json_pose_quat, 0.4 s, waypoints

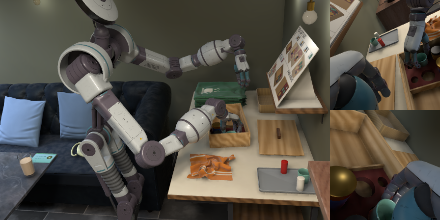R 655 117 55, 4 -1 -100, 71 71 2, 57, tips 21 20 153, 30 97 155, 6 98 155. L 717 378 254, 0 0 -100, -37 93 0, 30, tips 21 -33 153, 30 -83 155, 6 -83 155. Base. Camera 677 -1515 1025, -21 87 -44, 98 18 -9
{"right": {"position": [0.655, 0.117, 0.055], "rotation": [0.018, 0.383, 0.924, 0.005], "gripper": 0.057, "thumb": [0.021, 0.020, 0.153], "index": [0.030, 0.097, 0.155], "middle": [0.006, 0.098, 0.155]}, "left": {"position": [0.717, 0.378, 0.254], "rotation": [0.001, 0.191, -0.982, 0.000], "gripper": 0.030, "thumb": [0.021, -0.033, 0.153], "index": [0.030, -0.083, 0.155], "middle": [0.006, -0.083, 0.155]}, "base": [0.000, 0.000, 0.000]}

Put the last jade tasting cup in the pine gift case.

{"right": {"position": [0.655, 0.117, 0.068], "thumb": [0.021, 0.019, 0.153], "index": [0.030, 0.098, 0.155], "middle": [0.006, 0.097, 0.155]}, "left": {"position": [0.716, 0.378, 0.253], "index": [0.030, -0.084, 0.155], "middle": [0.006, -0.083, 0.154]}}
